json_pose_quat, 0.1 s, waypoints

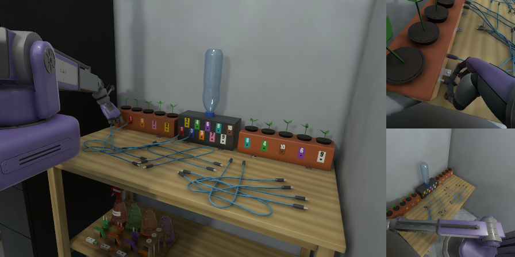R 790 312 37, 44 26 -86, -17 -92 -36, 0, tips 16 36 105, 21 56 103, 7 32 70, -8 28 63, -17 31 56. Base. Camera -312 -573 444, 89 35 -30, 38 -92 5
{"arm": {"position": [0.790, 0.312, 0.037], "rotation": [0.161, -0.957, 0.124, -0.209], "gripper": 0.000, "thumb": [0.016, 0.036, 0.105], "index": [0.021, 0.056, 0.103], "middle": [0.007, 0.032, 0.070], "ring": [-0.008, 0.028, 0.063], "little": [-0.017, 0.031, 0.056]}, "base": [0.000, 0.000, 0.000]}

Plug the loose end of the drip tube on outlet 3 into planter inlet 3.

{"arm": {"position": [0.793, 0.312, 0.037], "rotation": [0.161, -0.956, 0.124, -0.210], "gripper": 0.001, "thumb": [0.020, 0.050, 0.095], "index": [0.021, 0.045, 0.096], "ring": [-0.008, 0.029, 0.061], "little": [-0.017, 0.031, 0.057]}, "base": [0.000, 0.001, 0.000]}
